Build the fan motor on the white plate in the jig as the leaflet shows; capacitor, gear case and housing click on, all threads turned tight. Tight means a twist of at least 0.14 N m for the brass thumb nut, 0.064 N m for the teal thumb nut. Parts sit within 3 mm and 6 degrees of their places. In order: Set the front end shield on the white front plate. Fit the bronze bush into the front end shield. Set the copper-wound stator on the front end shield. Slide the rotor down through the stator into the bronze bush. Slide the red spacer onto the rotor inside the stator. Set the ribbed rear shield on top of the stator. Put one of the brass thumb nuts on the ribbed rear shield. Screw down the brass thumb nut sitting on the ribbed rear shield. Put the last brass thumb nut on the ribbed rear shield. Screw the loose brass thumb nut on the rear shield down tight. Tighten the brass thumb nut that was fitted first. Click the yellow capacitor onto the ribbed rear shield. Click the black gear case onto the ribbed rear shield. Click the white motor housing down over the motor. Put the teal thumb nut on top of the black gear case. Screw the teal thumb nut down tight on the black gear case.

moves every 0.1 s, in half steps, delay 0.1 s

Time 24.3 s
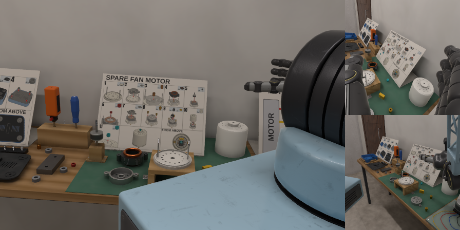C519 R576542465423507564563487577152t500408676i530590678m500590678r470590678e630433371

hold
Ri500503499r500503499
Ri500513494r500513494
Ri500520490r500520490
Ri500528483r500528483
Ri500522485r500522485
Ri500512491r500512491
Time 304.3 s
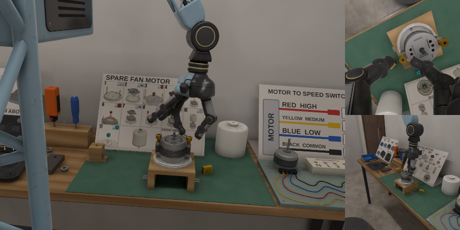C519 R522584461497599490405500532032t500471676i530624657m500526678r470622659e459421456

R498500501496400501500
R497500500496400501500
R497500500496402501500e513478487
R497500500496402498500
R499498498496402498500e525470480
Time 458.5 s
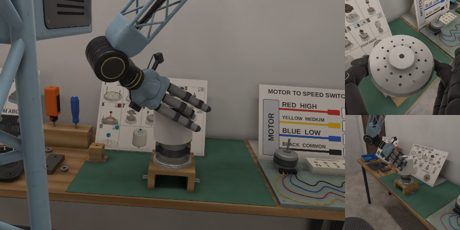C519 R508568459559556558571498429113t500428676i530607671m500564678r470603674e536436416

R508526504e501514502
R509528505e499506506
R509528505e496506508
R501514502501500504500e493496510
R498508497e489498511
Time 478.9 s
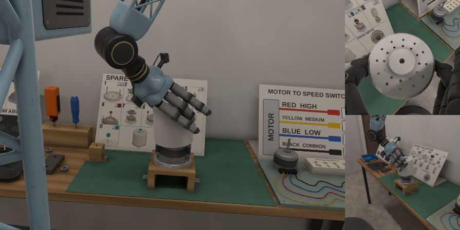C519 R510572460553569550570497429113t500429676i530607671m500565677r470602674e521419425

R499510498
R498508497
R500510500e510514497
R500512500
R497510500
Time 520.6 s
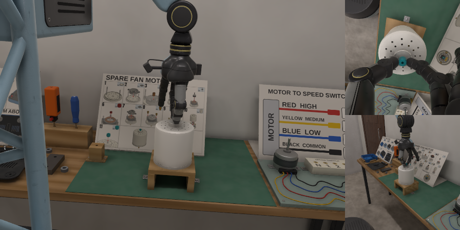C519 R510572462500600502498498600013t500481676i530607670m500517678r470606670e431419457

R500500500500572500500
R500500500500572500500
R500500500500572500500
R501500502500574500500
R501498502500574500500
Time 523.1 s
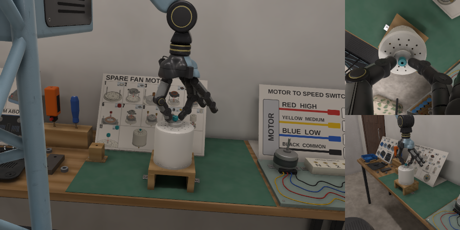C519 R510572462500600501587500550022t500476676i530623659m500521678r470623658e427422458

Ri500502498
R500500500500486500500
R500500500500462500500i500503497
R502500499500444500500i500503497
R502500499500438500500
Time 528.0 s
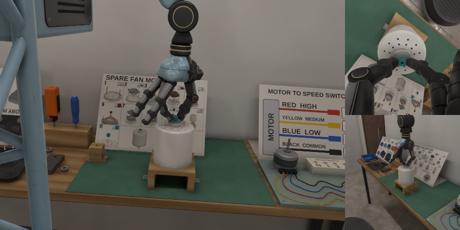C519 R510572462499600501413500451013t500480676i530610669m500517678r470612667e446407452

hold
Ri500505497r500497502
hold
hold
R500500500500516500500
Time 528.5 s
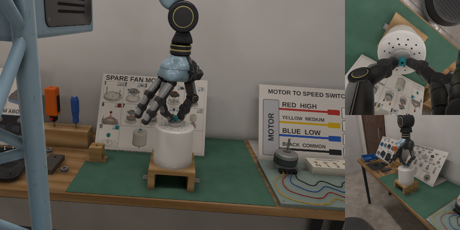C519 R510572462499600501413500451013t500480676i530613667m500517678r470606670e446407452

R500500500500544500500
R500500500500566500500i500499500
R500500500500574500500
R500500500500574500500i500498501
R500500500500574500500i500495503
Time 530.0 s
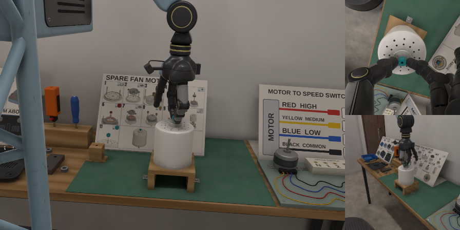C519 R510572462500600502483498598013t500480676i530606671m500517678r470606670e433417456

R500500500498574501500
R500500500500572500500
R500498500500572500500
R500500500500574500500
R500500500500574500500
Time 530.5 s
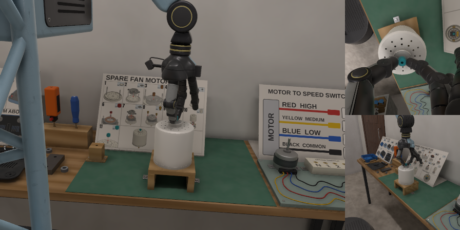C519 R510572462500600501549499587013t500480676i530606671m500517678r470606670e430420457

R502500499500572500500
R502500499500572500500
R500500500500560500500
R500498500500532500500
hold
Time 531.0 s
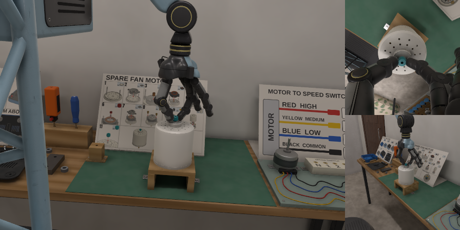C519 R510572462500600501587499550013t500480676i530606671m500516678r470606670e428422458

hold
R500500500500500500500t500503499i500499500m500495498
Rt500501500m500498500
Rt500499500i500501500m500501500
Ri500501500
Rt500499500m500501500
Rt500499500m500501500
Rt500497500m500502500
Rm500502500
Rt500499500i500504497m500503500r500504497
Ri500511492r500511493
Ri500514490r500513491
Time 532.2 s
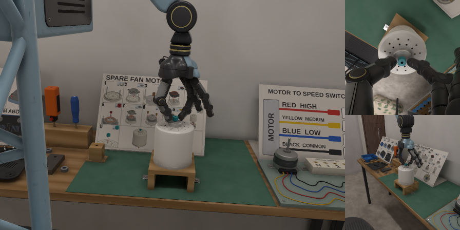C519 R510572462500600501587499549021t500476676i530608670m500520678r470608669e428422458

Ri500513490r500512492
Ri500508493r500508493
Ri500505496r500506495
hold
R500500500500498500500
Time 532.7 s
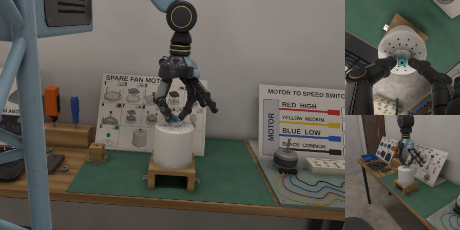C519 R510572462500600501587499549022t500476676i530624657m500521678r470623658e428422458

R500500500500476500500
R500500500500452500500
R502498499500440500500
R502498499500438500500i500500499
R499500498500438500500
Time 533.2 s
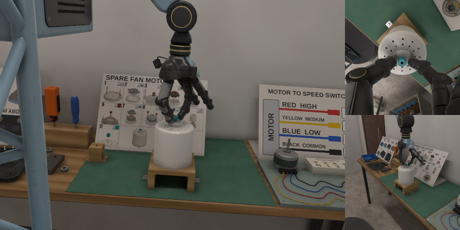C519 R510572462500600501565499576022t500476676i530624657m500521678r470625657e430420457

R499502498500438500500i500501499
R499500498502436499500i500503497
R502500499502436499500i500503497
R502500499500438500500i500505496
R500500500500438500500i500503497
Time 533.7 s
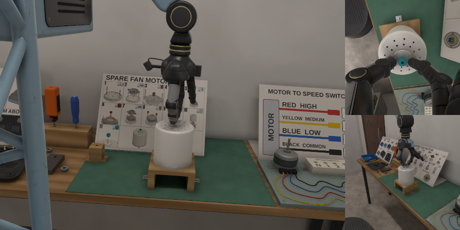C519 R510572462500600502512498599022t500476676i530620661m500521678r470625657e433417456

R498500501500438500500
R500498500500438500500i500504496
R500500500500438500500
R500500500500438500500i500505496
R500500500500438500500i500505496
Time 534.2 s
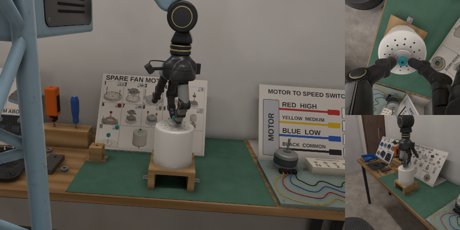C519 R510572462499600502456498590022t500476676i530621660m500521678r470625657e436415455

R500498500502438499500
R500500500502438499500i500501499
R500500500500438500500i500501499
R500500500500438500500
R502500499500438500500
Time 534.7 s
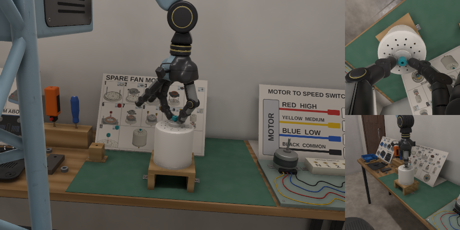C519 R510572462499600502414498551022t500476676i530623658m500521678r470625657e440412454

R502500499500438500500
R500500500500436500500
R498500501500436500500
R500500500502438499500
R500500500502438499500
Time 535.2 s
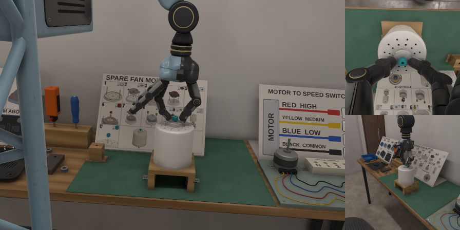C519 R510572462499600502400499495022t500476676i530623658m500521678r470625657e445409453

R500498500500438500500
R500498500500442500500
R500500500500462500500
R500500497500484500500
hold
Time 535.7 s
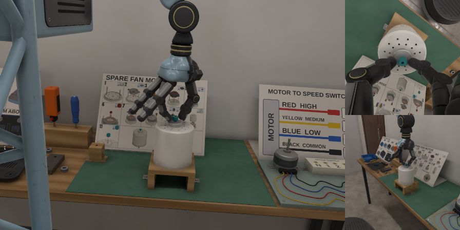C519 R510572462499600501413500451022t500476676i530623658m500521678r470625657e448406451

hold
R498500501
hold
hold
hold
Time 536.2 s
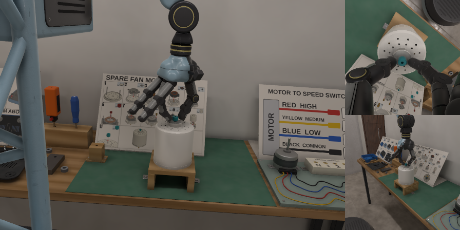C519 R510572462499600501413500450022t500476676i530623658m500521678r470625657e448406451

Rt500504500m500496500
Rt500506500m500494500
Rm500494500
Rt500502500m500494500
Rt500502499i500501499m500496498r500499501
Rt500504498i500498502m500493497r500495504
Ri500495504r500493506
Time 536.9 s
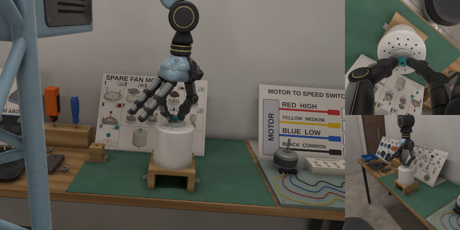C519 R510572462499600501413500450014t500480676i530623659m500517679r470624657e448406451

Rt500506498i500494505m500492497r500493506
Ri500495504r500492506
Ri500498501r500493505
hold
Ri500501499r500494504
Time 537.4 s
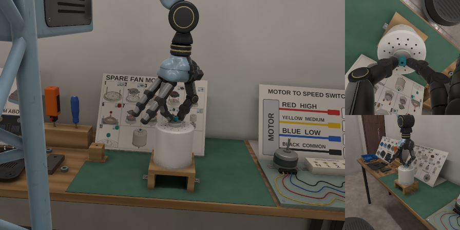C519 R510572462499600501413500450013t500480676i530612667m500517678r470613666e448406451

hold
Ri500504497r500495503
hold
hold
R500500500500514500500
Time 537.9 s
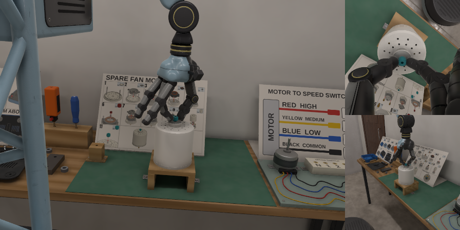C519 R510572462499600501413500450013t500480676i530610669m500517678r470607670e448406451

R500500500500542500500r500499501
R500500500500566500500
R500500500500574500500
R500500500500574500500
R502500499498572501500
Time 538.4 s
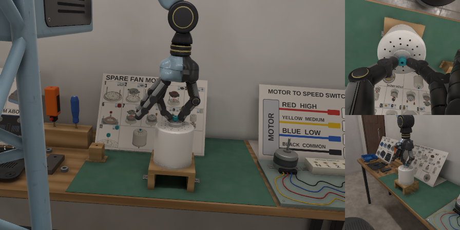C519 R510572462499600502400499503013t500480676i530610669m500517678r470606671e443409453

R500500500498574501500
R503500500500574500500
R500498500500572500500
R500498500500572500500
R502500499500574500500
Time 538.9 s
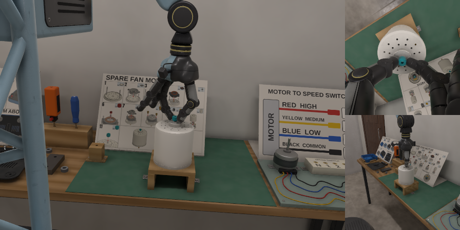C519 R510572462499600502420498559013t500480676i530610669m500517678r470606671e439412454

R502500499500574500500
R500500500498574501500
R500500500498572501500
R502500499500572500500
R502498499500574500500
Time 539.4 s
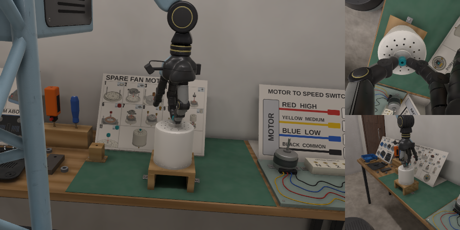C519 R510572462500600502481498598013t500480676i530610669m500517678r470606671e434416456

R500498500500574500500
R500500500500574500500
R500500500500574500500
R502500499498572501500
R502500499498572501500
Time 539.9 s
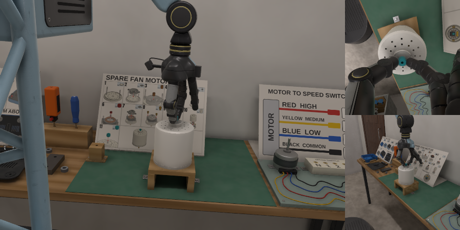C519 R510572462500600502548499588013t500480676i530610669m500517678r470606671e431419457

R500498500500574500500
R500498500500574500500
R500500500500562500500
R503500500500534500500
hold
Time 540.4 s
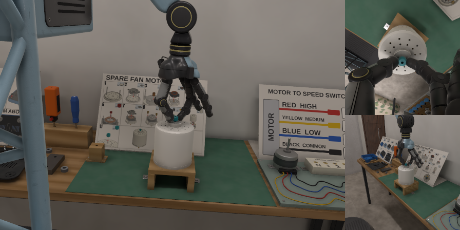C519 R510572462500600501587499549013t500480676i530610669m500517678r470606671e429421457

hold
R500500500500500500500t500505499m500494498
Rt500502499i500502499m500497499
Rt500500499i500501500m500501500
Rt500499500
Rt500499500m500501500
Rt500499500m500501500
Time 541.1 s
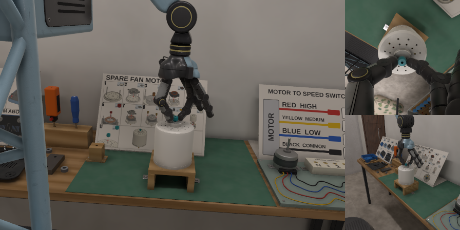C519 R510572462500600501587499549017t500478676i530610669m500519679r470606671e429421457

Rt500498500m500502500
Rt500496500m500503500
Rt500497500
Rt500499500i500507495r500508494
Rr500514490
Ri500506495r500515489
Ri500506495r500511492
Rt500501500r500506495
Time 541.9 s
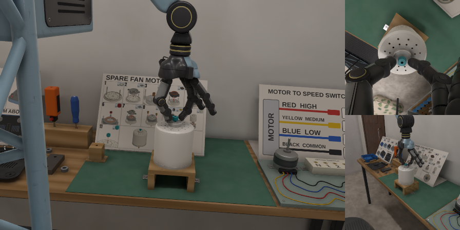C519 R510572462500600501587499549022t500476676i530615666m500521679r470619661e429421457

Ri500507494r500503497
Rr500501499
R500500500500498500500r500504496
R500500500500480500500i500504497r500503497
R500500500500454500500i500505496r500504496
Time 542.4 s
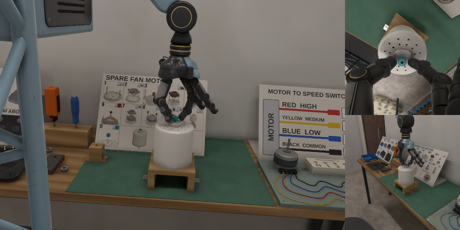C519 R510572462500600501587499549021t500476676i530617664m500521679r470621660e429421457

R500500500500440500500i500505496r500503497
R500500500500438500500i500505496r500503497
R499500498500438500500i500504496
R499500498500436500500
R500500500500436500500i500504496r500503497
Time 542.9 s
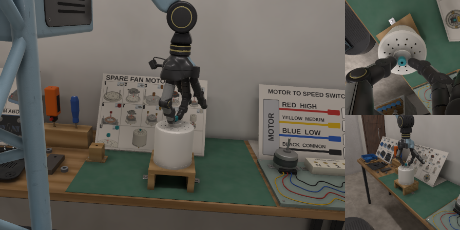C519 R510572462500600501547499588021t500476676i530621660m500521679r470619662e432418457

R500500500502438499500
R500500500502438499500r500503497
R499498498500438500500r500503497
R500498500500438500500r500503497
R500500500500438500500i500505496
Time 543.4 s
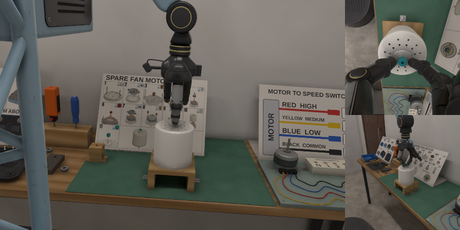C519 R510572462500600502491498600021t500476676i530622660m500521679r470617664e435415456

R502502499500438500500r500505496
R500500500500438500500i500503497
R500498500500438500500
R500500500500438500500i500499500r500505496
R500500500500436500500r500504496
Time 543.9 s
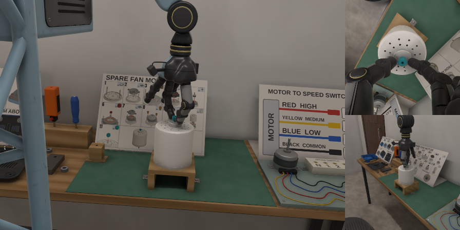C519 R510572462499600502443498582021t500476676i530625656m500521679r470620661e438413455

R500500500500436500500
R502500499502438499500i500501500r500504496
R500500500502438499500i500500501r500503497
R500500500500438500500i500500501
R500500500500438500500
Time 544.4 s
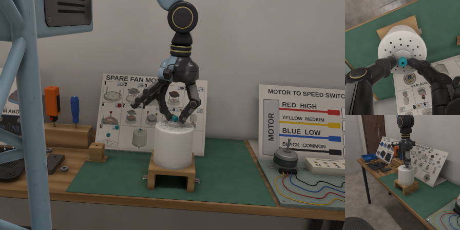C519 R510572462499600502405499531021t500476676i530625656m500521679r470620661e443410453

R499500498500438500500r500503497
R499500498500438500500i500501499
R500498500500438500500r500503497
R501500502500438500500r500503497
R500500500500440500500r500503497
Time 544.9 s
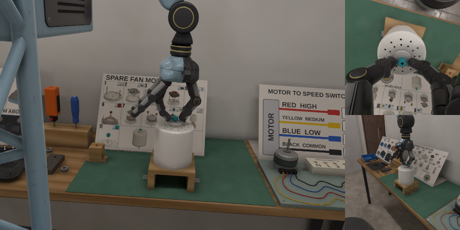C519 R510572462499600501402499479021t500476676i530623658m500521679r470618662e447407452

R500500500502458499500r500503497
hold
R500500500500498500500r500505496
hold
Rr500505496
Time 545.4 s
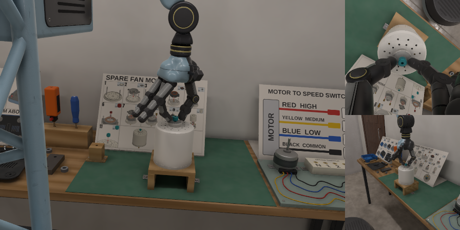C519 R510572462499600501413500451021t500476676i530623658m500521679r470617663e450406451

Rr500505496
Rr500504496
hold
Rr500504496
Rr500503497
Rt500502500m500498500r500504496
Rt500505500m500494500
Rt500506500
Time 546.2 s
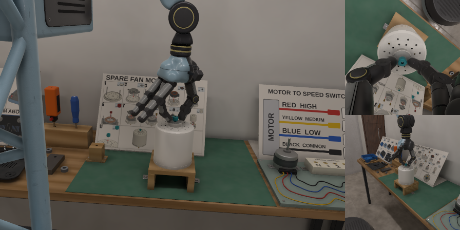C519 R510572462499600501413500451019t500478676i530623658m500520679r470620661e450406451

Rt500506499m500499499
R500500500t500502499i500501499m500495498
Rt500504498i500498502m500491497r500501499
Ri500495504m500491497r500498501
Ri500494505r500497502
Ri500495504r500498501
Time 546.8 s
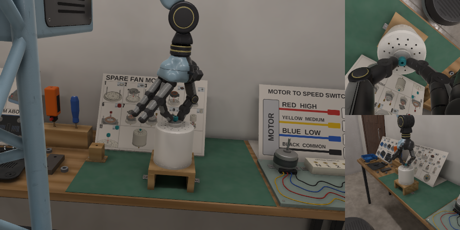C519 R510572462499600501413500451013t500480676i530617664m500517678r470614666e450405451

Ri500498502r500501499
Rr500503498
hold
hold
Ri500499500r500501499
